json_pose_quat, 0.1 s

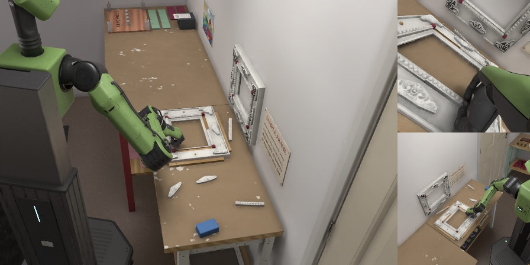R 289 -426 21, 0 1 -100, 36 -93 -1, 9, tips 18 30 107, 18 63 107, 6 45 64, -10 43 57. Base. Camera -963 -680 1171, 76 8 -64, 14 -99 3
{"arm": {"position": [0.289, -0.426, 0.021], "rotation": [0.004, -0.983, -0.186, 0.000], "gripper": 0.009, "thumb": [0.018, 0.030, 0.107], "index": [0.018, 0.063, 0.107], "middle": [0.006, 0.045, 0.064], "ring": [-0.010, 0.043, 0.057]}, "base": [0.000, 0.000, 0.000]}

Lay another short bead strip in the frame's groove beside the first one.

{"arm": {"position": [0.289, -0.427, 0.029], "rotation": [0.000, -0.983, -0.186, -0.003], "gripper": 0.001, "thumb": [0.017, 0.035, 0.107], "index": [0.018, 0.059, 0.108], "middle": [0.006, 0.043, 0.074], "ring": [-0.010, 0.040, 0.066]}}
